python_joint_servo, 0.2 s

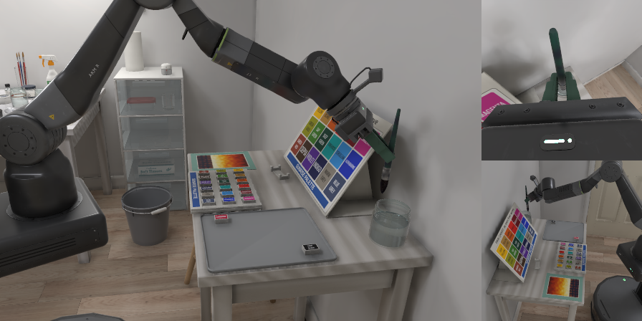R joints 31 50 66 -38 23 49, 666 -493 1005, 46 -56 -68, -77 -63 0, 13. Torso joints 431. Base. Camera 2 -936 1292, 51 77 -39, 83 -55 2
arm.servo_j([0.548, 0.876, 1.145, -0.655, 0.405, 0.849])
arm.gripper.move(0.013)
torso.move(0.431)
base.move(0.000, 0.000, 0.000)

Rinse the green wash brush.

arm.servo_j([0.550, 0.888, 1.122, -0.638, 0.413, 0.830])
arm.gripper.move(0.007)
